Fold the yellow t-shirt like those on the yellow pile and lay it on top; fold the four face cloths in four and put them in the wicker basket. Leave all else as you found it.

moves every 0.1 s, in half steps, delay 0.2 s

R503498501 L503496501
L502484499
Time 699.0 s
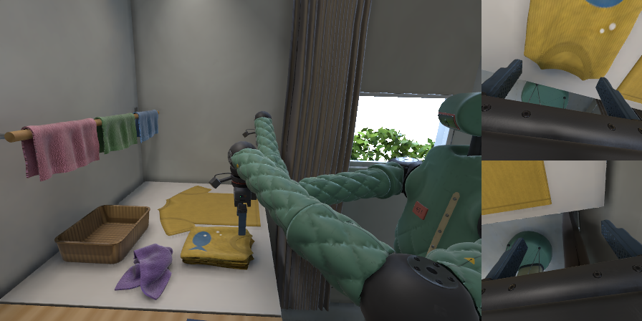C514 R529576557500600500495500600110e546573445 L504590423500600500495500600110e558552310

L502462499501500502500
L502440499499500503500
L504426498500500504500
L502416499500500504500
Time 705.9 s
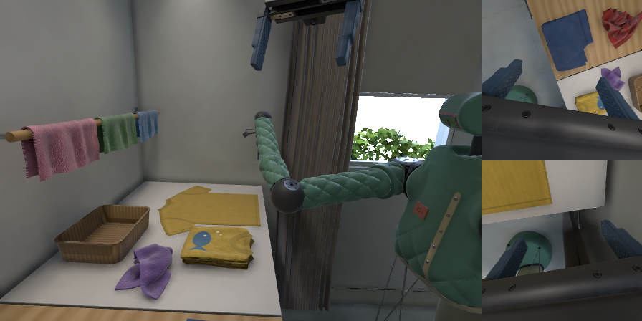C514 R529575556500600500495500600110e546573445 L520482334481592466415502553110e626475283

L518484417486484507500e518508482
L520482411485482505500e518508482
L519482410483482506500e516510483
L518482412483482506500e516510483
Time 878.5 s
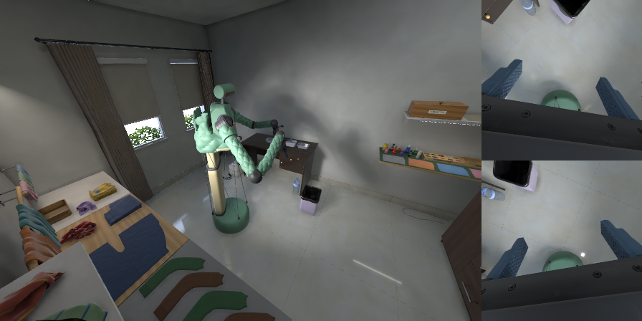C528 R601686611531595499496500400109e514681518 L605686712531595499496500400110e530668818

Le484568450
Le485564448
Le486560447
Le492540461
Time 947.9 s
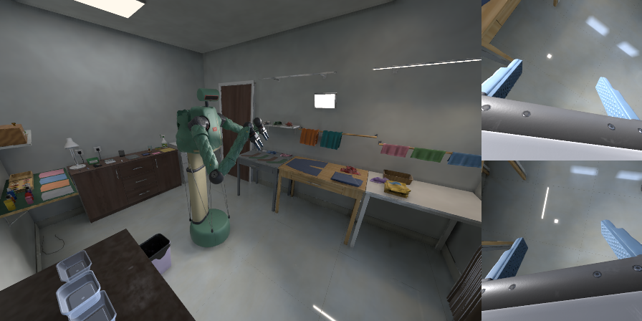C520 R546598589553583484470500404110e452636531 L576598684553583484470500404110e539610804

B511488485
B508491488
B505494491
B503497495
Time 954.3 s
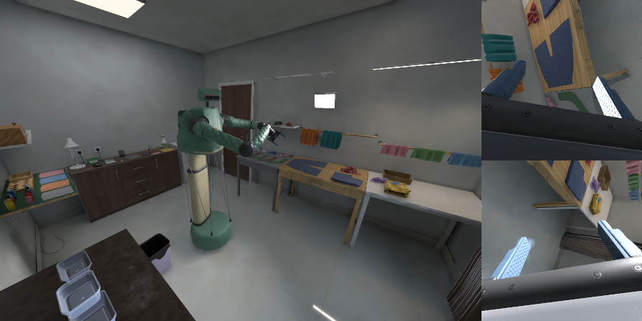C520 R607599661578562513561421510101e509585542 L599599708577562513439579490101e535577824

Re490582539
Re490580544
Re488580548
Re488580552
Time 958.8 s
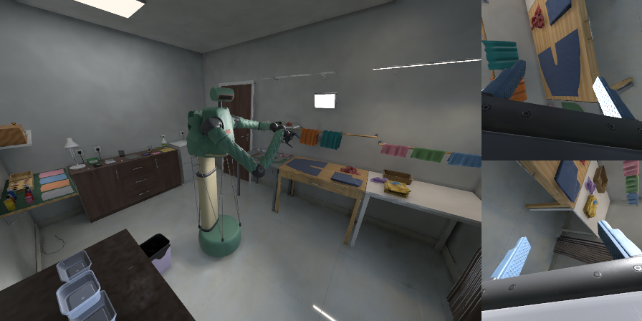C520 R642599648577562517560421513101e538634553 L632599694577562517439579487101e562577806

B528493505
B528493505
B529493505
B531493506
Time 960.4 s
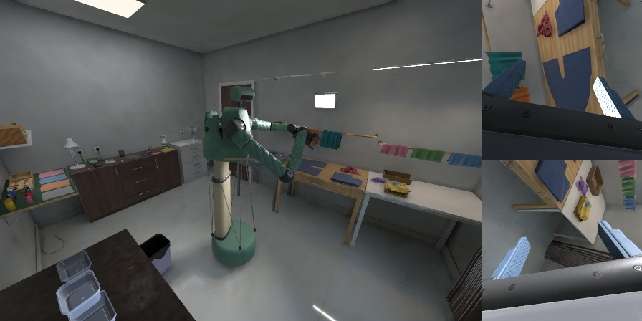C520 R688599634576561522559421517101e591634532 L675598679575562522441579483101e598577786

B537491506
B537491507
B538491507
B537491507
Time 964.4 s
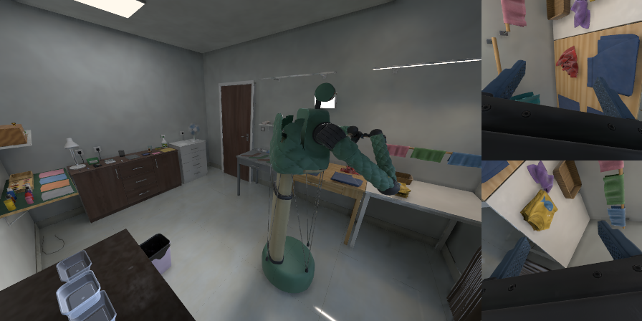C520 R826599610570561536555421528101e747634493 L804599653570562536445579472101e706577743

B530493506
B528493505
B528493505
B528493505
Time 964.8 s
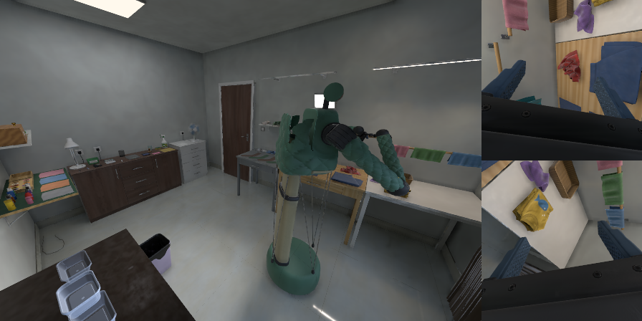C520 R837599610569562537554421529101e761634491 L815599651569562537445578471101e716577741

B527493505
B526494505
B525494505
B524494504
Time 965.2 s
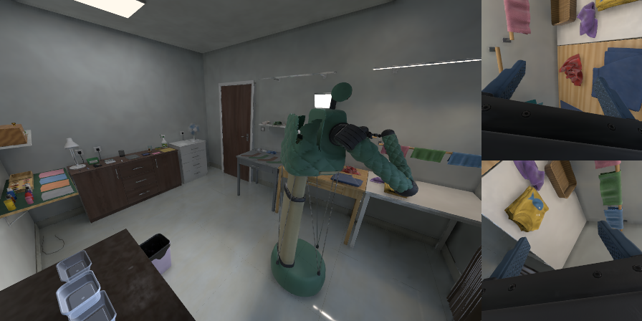C520 R849599609569561538554421530101e776634489 L826598651569562538446579470101e727577738

B524494504
B523494504
B522494504
B521495504
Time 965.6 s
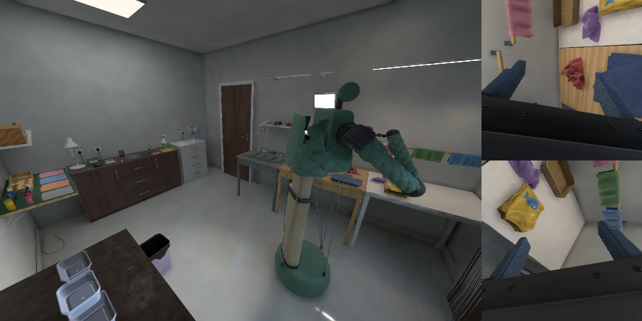C520 R857599609569561539553421530101e784634488 L833599650568562539446579469101e732577737

B520495504
B519495503
B518495503
B517496503
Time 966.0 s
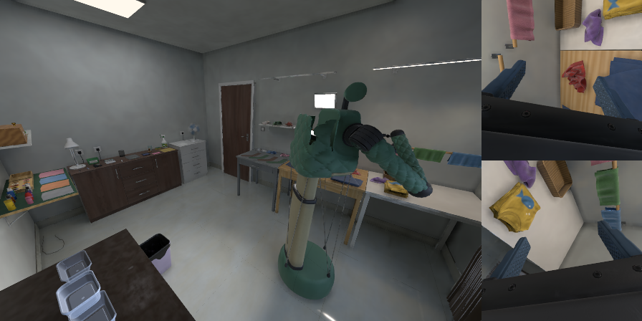C520 R866599608568562540553421531101e795634486 L842599649568562540447579469101e740577735

B516496503
B516496503
B515497503
B514497503
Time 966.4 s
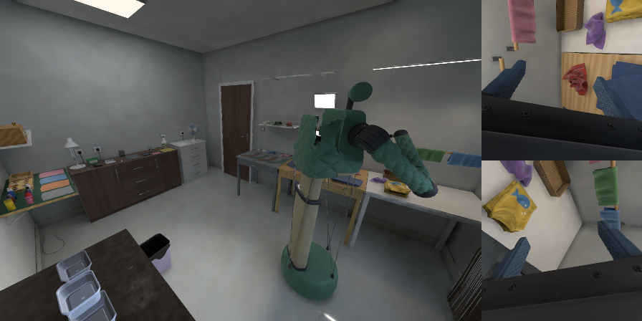C520 R872599608568561540553421532101e803634486 L848599649567562540447579468101e746577733

B512497502
B511497502
B511497502
B510497502
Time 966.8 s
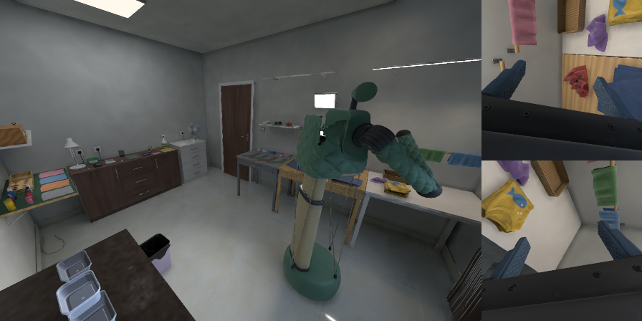C520 R877599608567562541553421532101e809634485 L852599649567562541447579468101e750577733

B508498501
B507498501
B507499501
B506499502
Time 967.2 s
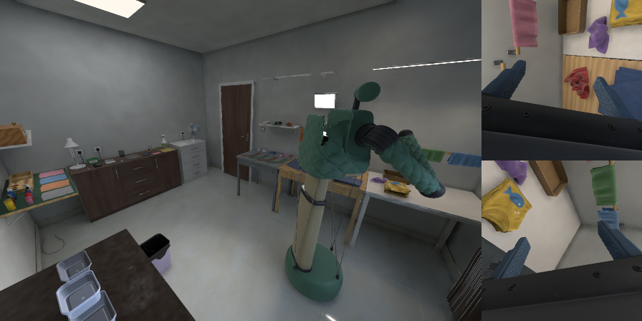C520 R880599608567562541553421532101e812634485 L855599649567562541447579468101e752577732

B505499501
B503499501
B503499500
hold
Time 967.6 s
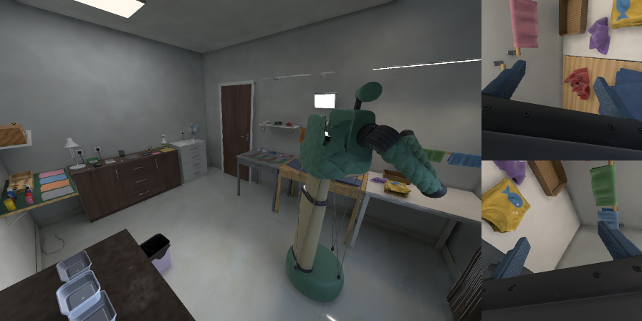C520 R882599609567562541552421532101e814634485 L857599649567562541447579468101e754577732

hold
hold
hold
hold
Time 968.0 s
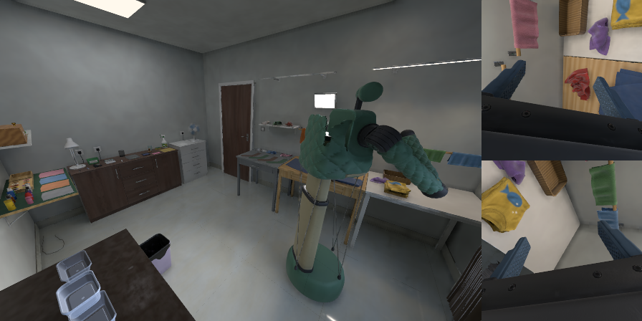C520 R883599608567561541552421532101e815634485 L858599649567562541447579468101e754577732

B501500500
B503500501
B505499502
B508499504
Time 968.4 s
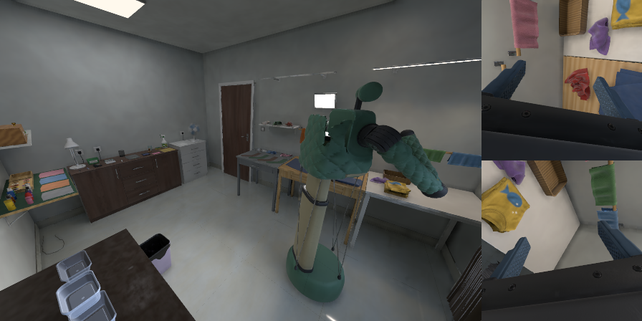C520 R883599608567561541552421532101e815634485 L858598649567562541447579468101e755577732

B510498505
B513498506
B515498506
B517498507
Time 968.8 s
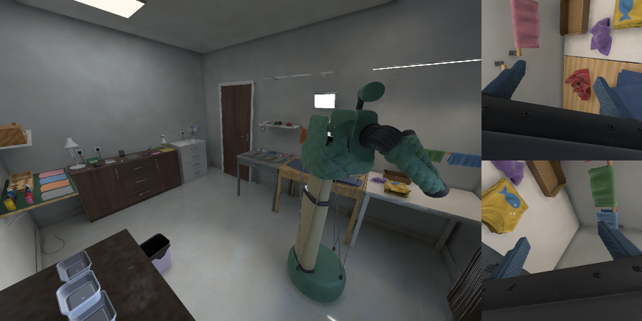C520 R886599610567561542552421533101e821634486 L861599650566562542448579467101e757577732

B519497509
B522497510
B524497510
B526497511
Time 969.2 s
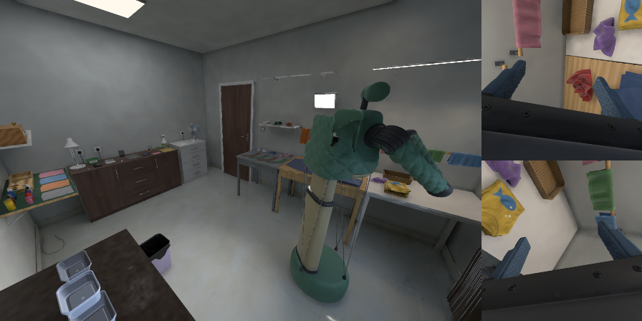C520 R891599614566561544551421534101e827634487 L865599653565562543448579466101e759577732

B528496513
B530496513
B531496513
B532496514
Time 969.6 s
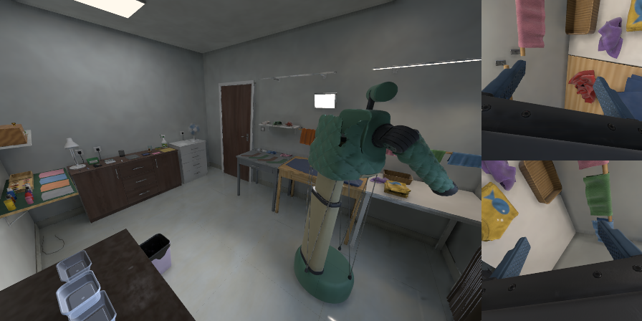C520 R900599619564562546550421536101e839634491 L873599658564562546450579464101e763577733

B533495515
B535495515
B535495515
B537495516
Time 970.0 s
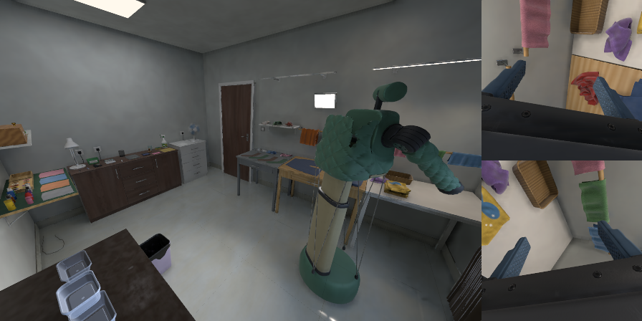C520 R910599626562561548549421538101e855634495 L881599664562562548451579462101e769577735

B537495517
B537496516
B537496516
B537495516
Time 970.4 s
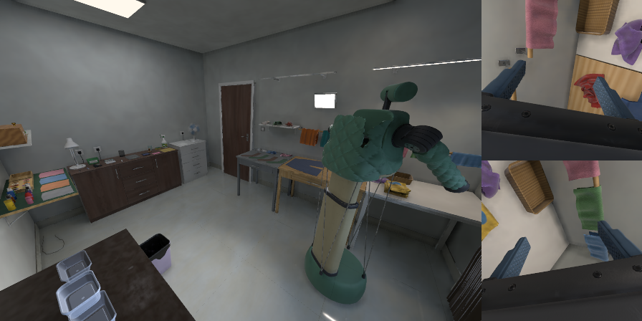C520 R923599636560562552547421540101e876634503 L892599672559562551453578460101e777577737

B537495516
B537495516
B537495516
B534495515
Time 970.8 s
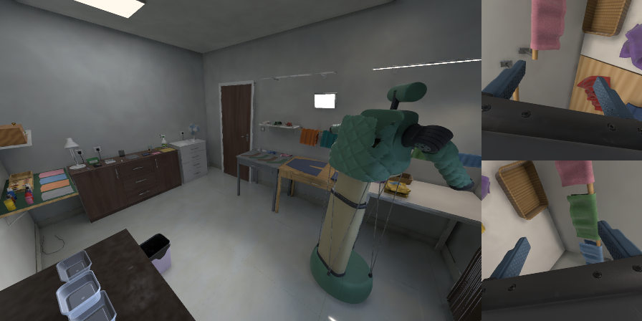C520 R934598645557561554544421542101e894634510 L901598679557562554455579457101e783577739

B535496515
B533496515
B533496515
B531496514
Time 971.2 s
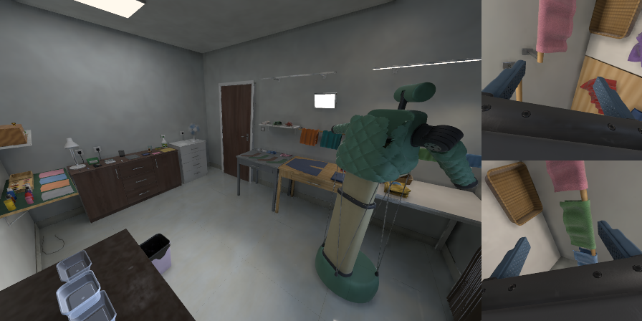C520 R943599652555561556543421544101e905634515 L909599686555562556457579456101e788577741

B529496512
B527496511
B526496511
B524497511
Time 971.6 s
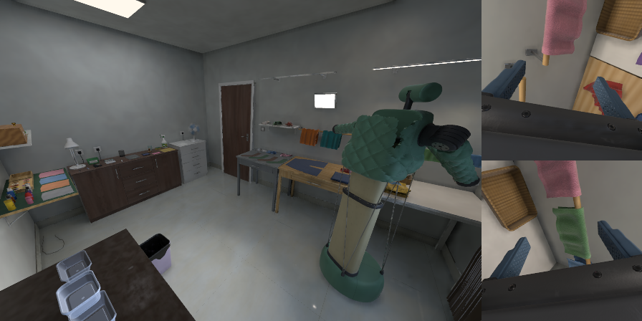C520 R951599661553562558541421546101e919634523 L916599693553562558458578454101e793577743

R497496496 B522497510
B520497509
B517497507
B514498506
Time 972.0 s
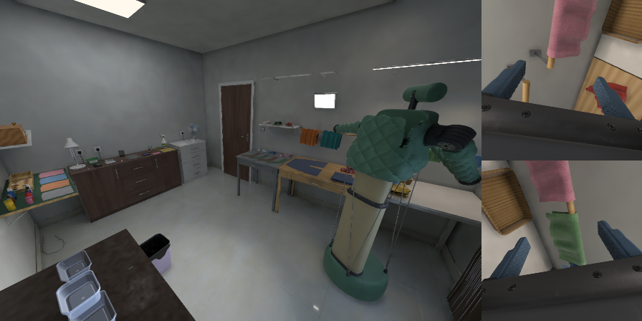C520 R958599668551562560540421547101e932634530 L921599699551562560460579453101e797577745

B512499505
B510499505
B508499504
B505499502
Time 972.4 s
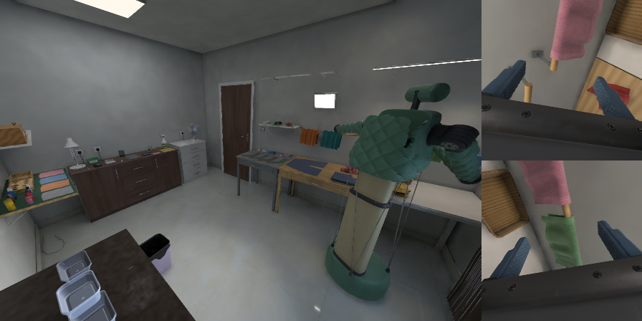C520 R961599671550561561539421547101e936634532 L924598701550562561461579452101e799577746

hold
hold
hold
hold
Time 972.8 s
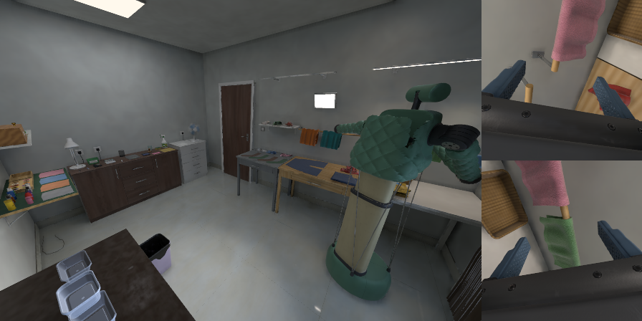C520 R962599672550562561539421548101e939634533 L925599702550562561461579452101e800577747

hold
hold
R502500505499500502496 L505500504499500502496
R504502515498500504491 L508502511497500501491
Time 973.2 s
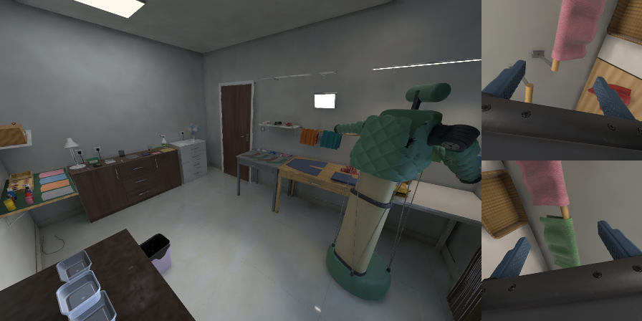C520 R962599672550561561539421548101e939634533 L925599702550562561461579452101e800577747

R504504524496500503500 L512506517496500503500
R505506527496500503495 L513508520494502504494
R504508529496498505500 L516508521494502504500
R507510528495498506494 L517510524494502504494
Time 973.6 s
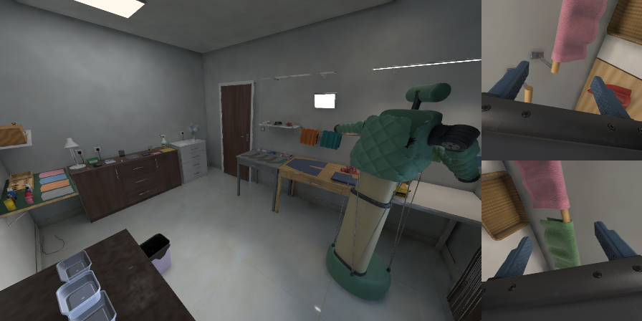C520 R963600677548564560540423549087e939633538 L928600706549565559459576450086e799577747

R508510530495500506500 L518512522494502504500
R508512533496500505493 L519514525494500504493
R510516534495500506500 L519516525494500504500
R511518532495500506493 L519518525494502504493
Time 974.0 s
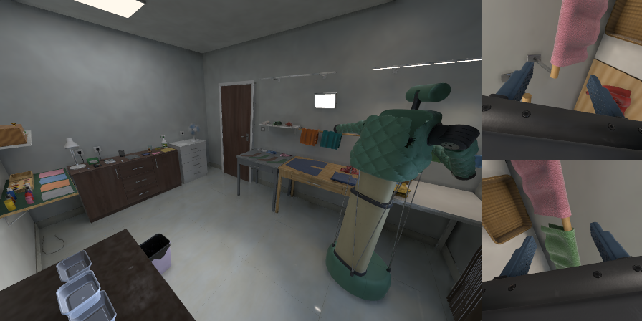C520 R965603683545568558543426552074e938631542 L931603711548568556457573447073e799577747

R511520532495498506500 L521518526493502505500
R512520530493498505493 L519520525493502505493
R513520528493500505500 L520522523491502505500
R513522528495500506495 L518522522492502503496
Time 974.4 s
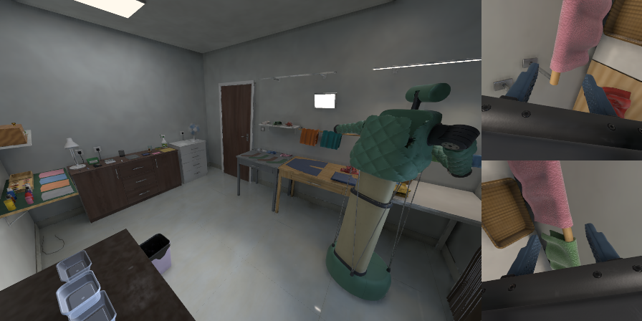C520 R968608692542573555546431556060e937628550 L936608718545573551453568444059e799578747

R515524525496500505500 L516522521494500504500
R516522523496498505500 L517524519
R515522520 L517524519
R515524519500500500496 L516524517500500500496
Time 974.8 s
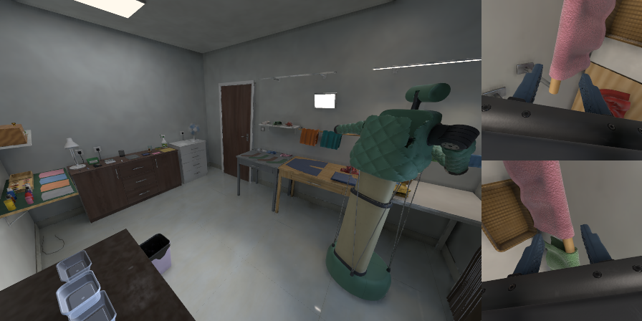C520 R971614698538576552548436559055e936625555 L940614723543577548451564441055e800579746

R514524518 L515522514
R510524516 L514522511
R509524513 L513522511
R510522511500500500497 L511522510500502500497
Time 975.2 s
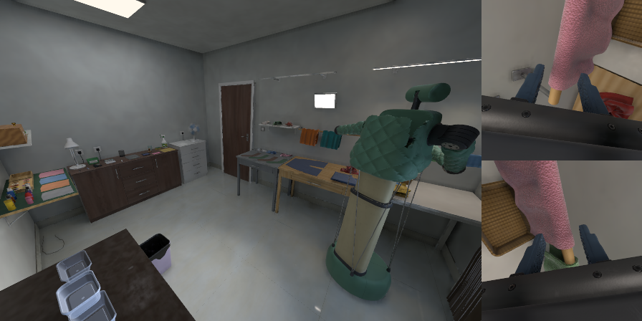C520 R974619702538577552549436559051e936625557 L943619727543577547451564441051e801581746

R509518509 L509518509
R505514507 L507514508e514504498
R504508502 L504506502e514504498
hold
